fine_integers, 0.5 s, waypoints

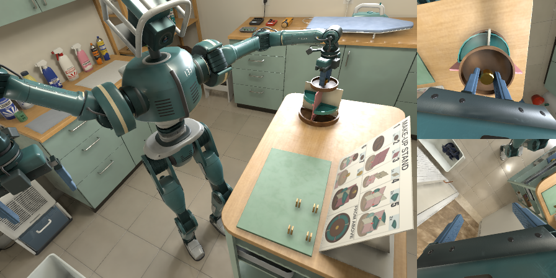R 321 -467 1273, 0 0 -100, 0 100 0, 110. L 301 647 1057, 1 1 -100, -2 100 1, 31. Base. Camera 822 -325 1667, -65 39 -65, 61 78 -14
32093,-46677,127335,1,31415,-5,11000,30118,64740,105748,-286,31353,121,3143,0,0,0

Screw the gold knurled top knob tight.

32116,-46675,127309,0,31416,-1,11000,30074,64749,105699,-814,31341,104,116,-2,1,0
